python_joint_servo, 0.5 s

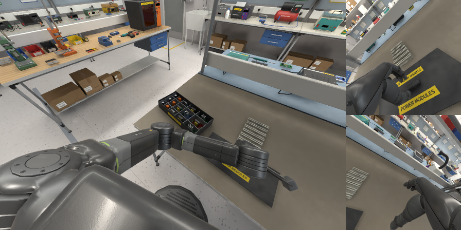R joints 136 84 -106 120 -105 96 -120, 381 -424 1173, 0 0 -100, 88 -48 0, 96, tips 15 -12 123, 21 106 124, 4 106 125, -13 107 122, -28 104 102. L joints 52 -6 -79 100 15 -98 70, 353 -171 906, 2 0 -100, -95 30 -2, 32, tips 15 -24 124, 24 -70 125, 6 -70 125, -10 -40 66, -22 -39 60. Torso joints 334. Base. Head 23 49. Camera 69 27 1422, 59 26 -76, 40 -92 -1
right.servo_j([2.378, 1.464, -1.856, 2.102, -1.827, 1.668, -2.102])
right.gripper.move(0.096)
right.move_thumb(0.015, -0.012, 0.123)
right.move_index(0.021, 0.106, 0.124)
right.move_middle(0.004, 0.106, 0.125)
right.move_ring(-0.013, 0.107, 0.122)
right.move_little(-0.028, 0.104, 0.102)
left.servo_j([0.907, -0.107, -1.382, 1.747, 0.258, -1.708, 1.218])
left.gripper.move(0.032)
left.move_thumb(0.015, -0.024, 0.124)
left.move_index(0.024, -0.070, 0.125)
left.move_middle(0.006, -0.070, 0.125)
left.move_ring(-0.010, -0.040, 0.066)
left.move_little(-0.022, -0.039, 0.060)
torso.move(0.334)
base.move(0.000, 0.000, 0.000)
head.move(0.410, 0.855)

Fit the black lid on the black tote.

right.servo_j([2.378, 1.465, -1.857, 2.103, -1.828, 1.667, -2.102])
left.servo_j([0.934, -0.084, -1.473, 1.712, 0.280, -1.631, 1.297])
left.gripper.move(0.023)
left.move_thumb(0.015, -0.029, 0.124)
left.move_index(0.024, -0.065, 0.125)
left.move_middle(0.006, -0.065, 0.125)
left.move_ring(-0.010, -0.040, 0.067)
left.move_little(-0.021, -0.039, 0.060)
